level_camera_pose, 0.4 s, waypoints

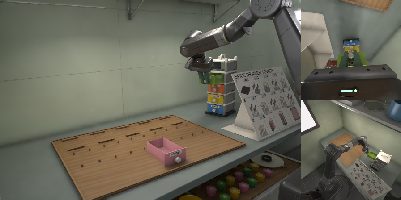R 271 201 1193, 32 89 34, -73 0 68, 17. Base. Camera 410, -1 24 97, 100 3 0
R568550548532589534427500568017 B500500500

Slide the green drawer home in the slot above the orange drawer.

R576551557532588534427500568001
